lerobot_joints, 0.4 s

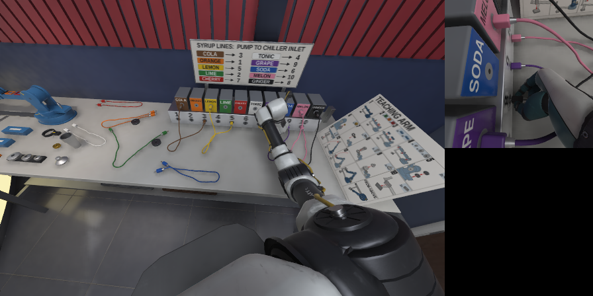R joints 31 32 71 3 -89 141, 529 -578 45, 67 -11 -74, -63 -61 -48, 0, tips 10 41 122, 15 63 126, 7 45 63, -10 43 55, -22 42 51. Torso joints 353. Base. Head -25 48. Camera 74 -37 600, 58 -28 -76, -42 -91 1
{"j1.pos": 31.4, "j2.pos": 31.9, "j3.pos": 71.1, "j4.pos": 2.9, "j5.pos": -88.6, "j6.pos": 141.4, "grip.pos": 0, "thumb_x.pos": 10.2, "thumb_y.pos": 40.5, "thumb_z.pos": 122.2, "index_x.pos": 15.1, "index_y.pos": 62.8, "index_z.pos": 126.1, "middle_x.pos": 6.7, "middle_y.pos": 44.9, "middle_z.pos": 63.0, "ring_x.pos": -10.4, "ring_y.pos": 43.0, "ring_z.pos": 55.5, "little_x.pos": -22.0, "little_y.pos": 41.7, "little_z.pos": 50.7, "t1.pos": 352.7, "forward.pos": 0.0, "left.pos": 0.0, "turn_left.pos": 0.0, "pan.pos": -25.0, "tilt.pos": 48.0}

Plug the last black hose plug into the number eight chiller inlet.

{"j1.pos": 36.0, "j2.pos": 30.0, "j3.pos": 65.5, "j4.pos": 0.2, "j5.pos": -88.3, "j6.pos": 141.7, "grip.pos": 0, "thumb_x.pos": 19.6, "thumb_y.pos": 71.7, "thumb_z.pos": 105.7, "index_x.pos": 23.6, "index_y.pos": 23.8, "index_z.pos": 105.1, "middle_x.pos": 6.6, "middle_y.pos": 44.9, "middle_z.pos": 63.1, "ring_x.pos": -10.5, "ring_y.pos": 43.2, "ring_z.pos": 55.1, "little_x.pos": -21.2, "little_y.pos": 40.8, "little_z.pos": 51.4, "t1.pos": 352.7, "forward.pos": 0.1, "left.pos": -0.1, "turn_left.pos": 0.0, "pan.pos": -25.0, "tilt.pos": 48.0}
